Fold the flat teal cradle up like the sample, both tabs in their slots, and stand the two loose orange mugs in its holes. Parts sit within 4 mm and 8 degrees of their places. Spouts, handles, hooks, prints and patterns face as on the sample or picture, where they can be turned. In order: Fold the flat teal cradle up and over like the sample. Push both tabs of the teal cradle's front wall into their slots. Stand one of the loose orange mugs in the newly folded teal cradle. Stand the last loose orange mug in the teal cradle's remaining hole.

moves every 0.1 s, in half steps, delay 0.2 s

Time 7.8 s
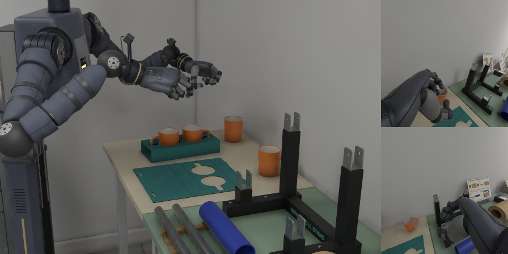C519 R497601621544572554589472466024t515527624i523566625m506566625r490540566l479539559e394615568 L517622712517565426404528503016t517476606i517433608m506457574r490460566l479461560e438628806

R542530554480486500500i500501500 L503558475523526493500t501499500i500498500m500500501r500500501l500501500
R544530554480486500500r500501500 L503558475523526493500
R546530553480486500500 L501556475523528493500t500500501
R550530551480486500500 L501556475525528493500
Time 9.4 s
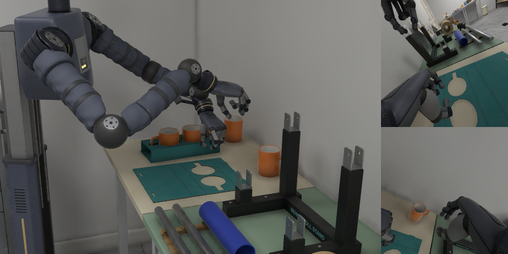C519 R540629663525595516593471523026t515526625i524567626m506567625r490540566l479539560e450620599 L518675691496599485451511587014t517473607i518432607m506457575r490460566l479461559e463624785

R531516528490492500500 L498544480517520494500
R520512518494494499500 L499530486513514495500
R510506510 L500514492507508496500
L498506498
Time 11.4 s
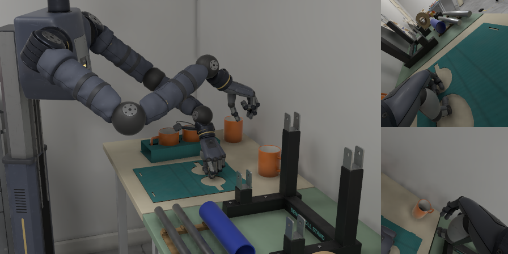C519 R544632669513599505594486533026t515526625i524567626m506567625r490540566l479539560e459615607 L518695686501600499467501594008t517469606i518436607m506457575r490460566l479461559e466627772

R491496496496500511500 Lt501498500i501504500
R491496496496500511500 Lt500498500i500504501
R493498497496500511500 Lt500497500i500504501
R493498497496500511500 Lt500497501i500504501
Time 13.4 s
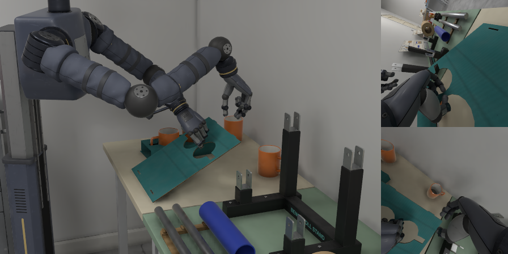C519 R535629665476597492591525532026t515526625i524567626m506567625r490540566l479539560e467604613 L508662684552584518467501594001t517466607i518443608m506456563r490459557l478459552e465626777

R498500500498500502500 L478470492506500482500
L487484495504500491500t501487492i502512492
Lt501491495i501508495
Lt500493496i500507497
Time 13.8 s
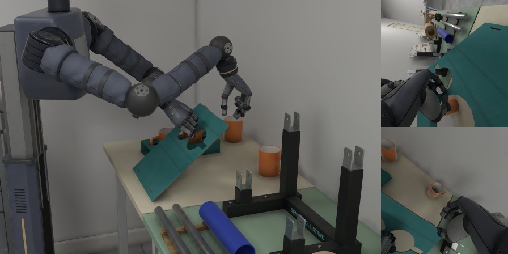C519 R534629665474596491591528532026t515526625i524567626m506567625r490540566l479539560e467604614 L504654682563575522467500594002t518466607i520443608m506455563r490457556l478458551e465627774

hold
hold
R495502497500502500500 Lt502490494i502508495
R490506494500504500500
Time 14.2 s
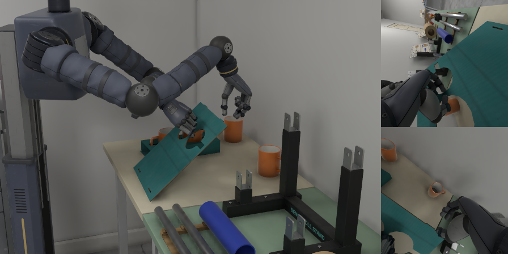C519 R534629665474596491591528532026t515526625i524567626m506567625r490540566l479539560e467604614 L504654682563574522467500594002t517466607i519443608m506455563r490457556l478458551e465627774

R483510489500508500500 Lt501488494i501509495
R477516487500510500500
R475520487 L500498500
R474524491
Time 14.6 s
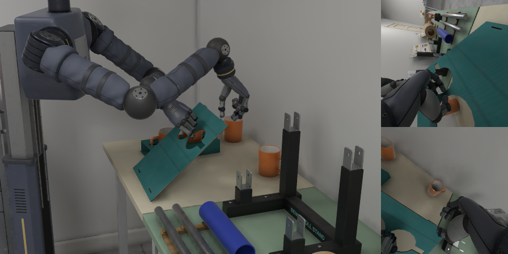C519 R531631664474596492592527527026t515526625i524567626m506567625r490540566l479539560e465606611 L504654682563574522467500594002t517466607i518443608m506455563r490457556l478458551e465627774

R474524491
R474524493t500501500i500498500m500499500
R480518494t500506500i500494500m500495500
R485512497i500494500 Lt502489494
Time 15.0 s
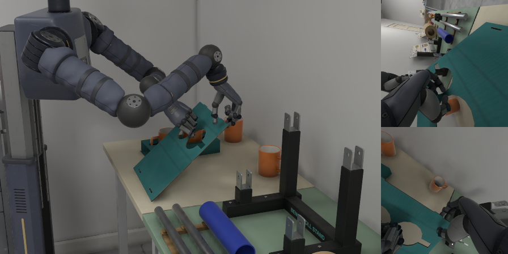C519 R525636662474596492593527526026t515526625i524567626m506567625r490540566l479539560e461611607 L504654682563574522467500594002t517466607i518443608m506455563r490457556l478458551e466627774

R491508498t500505500i500494500m500495500 Lt501495497i501505498
R496504499t500505500i500499500m500495500 Lt500501500i500499500
Rt500505500m500495500 Lt500502500i500498500
Rt500505500m500495500 Lt500503500i499496500
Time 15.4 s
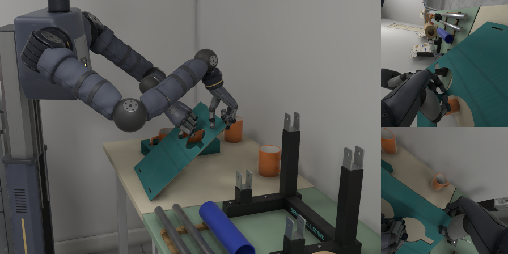C519 R523638661474596492593527526013t515533625i524561626m506560626r490540566l479539560e460612605 L504654682563574522467500594002t517466607i519443608m506455563r490457556l478458551e466627774

Rt500505500m500495500 Lt500507501i499492500m500501503r500501502l500501501
Rt500505500m500494500 Lt499513500i498485500m500501506r501503503l500500503
Rt500502499i500498499m500499499 Lt498516505i497479505m500500506r500502506l500501504
Rt501515494i499491497m500493495r500500498l500500498 Lt498517512i498477516m500500506r500501504l501503504
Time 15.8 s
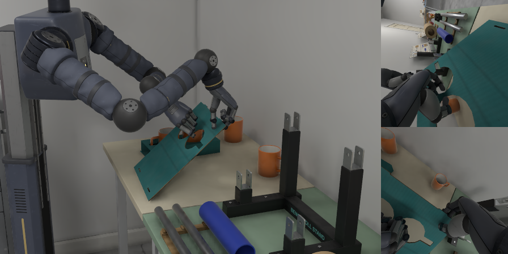C519 R523638661474596492592528526006t515538625i524562626m506555626r490540566l479539560e460612605 L504654682563574522467500594015t517474608i517434608m506456566r490459558l478459552e466627774

Rt503528486i498485494m499486491r500500497 Lt499514514m500500505l501502505
Rt505534481i497483493m498481489r500500497l500500497 Lm500501504r500500502
Ri497486494r500500497 Lr500500502
Rt504531483r500500497l501500498 Lr500500502l500500502
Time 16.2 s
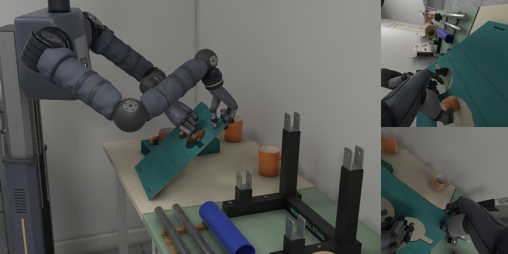C519 R523638661473596492592528526000t516542623i524556624m507555625r490540564l479539558e460612605 L504654682563574522467500594045t515494622i515410624m506456573r490460562l479461558e466627774

Rr500500497l501501498 Lt500502501m500500501r500500502
Rm497481489r500500497l501501498 Lr500500502
Rr500500497l500500498
Rl500500498 Lr500500501
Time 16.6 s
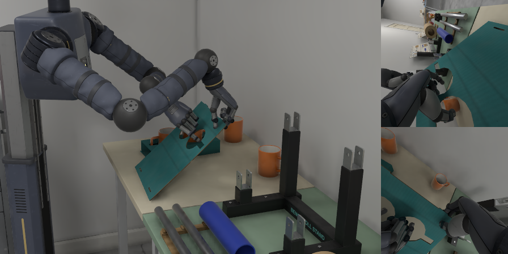C519 R523638661473596492592528526000t515543623i523556624m507555625r491540560l479540555e460612605 L504654682563574522467500594047t515496624i515411624m506457574r490460565l478461560e466627774

Rr499501498l500500498 L496498501e503494503
L492494502500504500500
R502504502502502498500 L485490507500506500500
R507510503502502491500r500501499l500501499 L474490514500508498500
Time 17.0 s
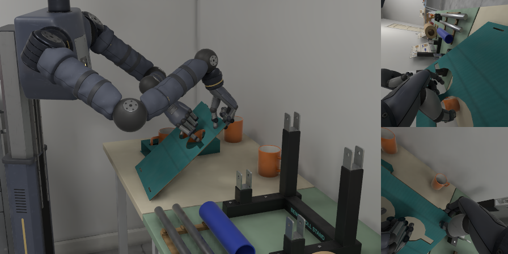C519 R523638661473596492592528526000t515543623i523556624m507555625r490541558l479540552e460612605 L503653682563574521468500595047t515496624i515411624m506457574r490460566l478461560e466626774

R513522503504500483500 L462494524502508498500
R517534504507500476500 L453502537501504496500
R520546506508500472500r500501499l500501499e467532480 L450512542501502496500
R522552508509500467500 L451520539501500496500
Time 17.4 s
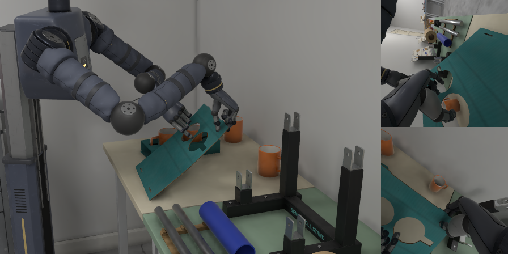C519 R527643662484599495595517527000t515543623i523556624m507555625r490542557l478541551e456616604 L496652687566573518473500596047t515496624i515411624m506457574r490460566l478461560e463626781

R522556506511500465500 L456530526501500496500
R520560506510500463500 L463540510502500498500
R517562502510500463500 L469546498e479520498
R513560503510500463500 L472548492e482520494
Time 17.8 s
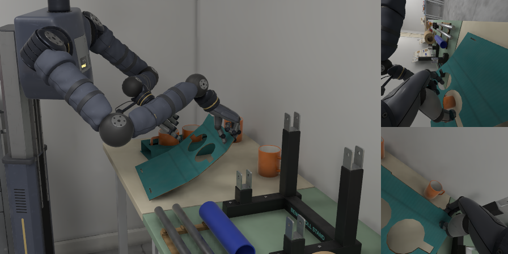C519 R532655664507600502596492527000t515542623i523557624m507555625r490542556l478542551e448624601 L486658693568571518473501596047t515496624i515411624m506457574r490460566l478461560e456630787

R509558502510500463500 L474550491
R504556499512500463500 L474550491
R500556498512500463500 L471550490
R498554500510500463500 L471550490
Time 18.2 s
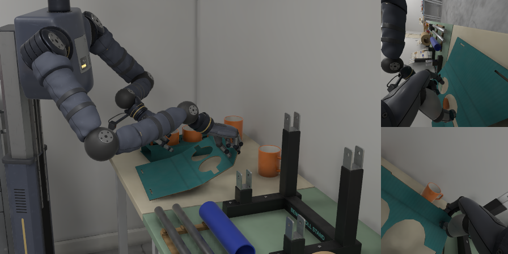C519 R535667664532594509591466526000t515542623i523557624m507555625r490542556l478542551e437634601 L480669692568571519473500596047t515496624i515411624m506457574r490460566l478461560e451635785

R498552500510502463500 L474550491
R498548498510502461500 L476546493e483516489
R494544499510500463500t505530484m498480488r500501500 L480536492
R493540497509500467500 L487526495
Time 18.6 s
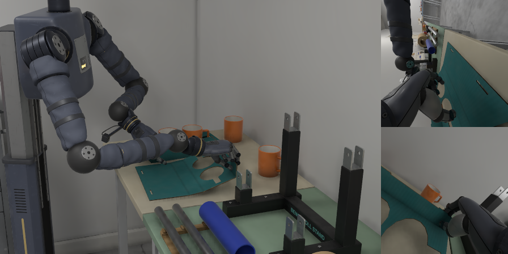C519 R536677665556582515579442522000t515543623i523557624m507555625r490542556l478542551e422647609 L474680690568571519473500596047t515496624i515411624m506457574r490460566l478461560e446640783

R493534495509500474500 L493514497
R493528497506502480500
R497516497504502489500 L498502500
R500508498
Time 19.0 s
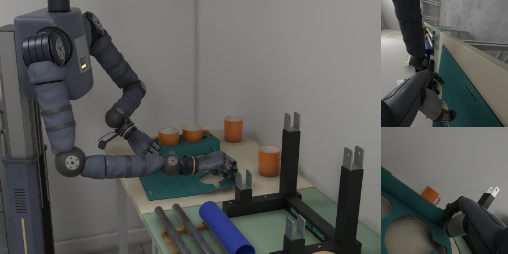C519 R535684665570569520566427519000t515543623i523557624m505555625r490543556l478542551e411655627 L472683689568571519473500596047t515496624i515411624m506457574r490460566l478461560e445641782

L500500500
hold
hold
hold
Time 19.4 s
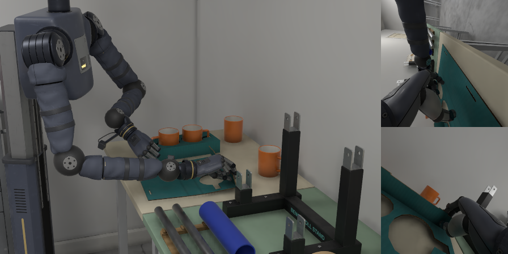C519 R535685664571568520565426518000t515543623i523557624m505555625r490543556l478542551e410655629 L472683689568571519473500596047t515496624i515411624m506457574r490460566l478461560e444641782

L500508502
L501518504500502500500
L499528506
R500500500 L500532508500502500500
R498504500 L500532508
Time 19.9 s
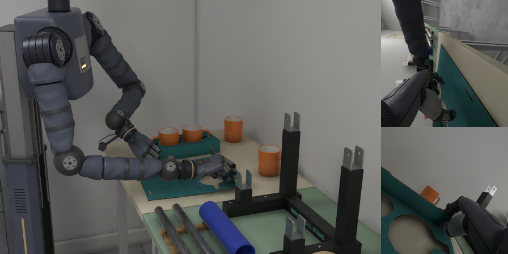C519 R535685664571568520565426518000t515543623i523557624m505555625r490543556l478542551e410655629 L472687690568571518474500597047t515496624i515411624m506457574r490460566l478461560e443641783

R496510499500502498500 L499530506
R491516498 L497528507t499499500
R489524498502502500500t504528485 L500528508
R487526499502502500500 Lt504499500i504500501
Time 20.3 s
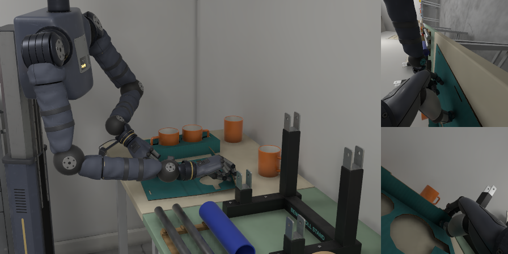C519 R534686664572567519565426518000t515543623i523557624m505555625r490543556l478542551e409656631 L472691690569570517475501597048t509496623i512411624m506457574r490460566l478461560e442642784

R483526498 L504526507t506499500
R483520498m499478486 Lt507499500i505501501
R487520499 Lt508499500
R492516500 Lt510499500i506502501
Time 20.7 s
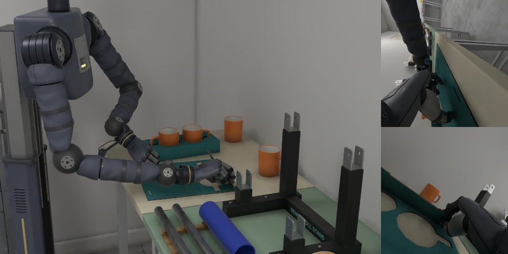C519 R533688664573566519564425517000t515545622i523557624m506556626r490543556l478542551e408656635 L472691691570570516475503597047t507495623i512410623m506457574r490460566l478461560e441642785

R492510500 Lt511499500i507502501
R494496501500500502500t504525486i498484493 Lt512499501
R494482501502500500500 L503526505505500505500t514499501i508502502
R492466502502500498500
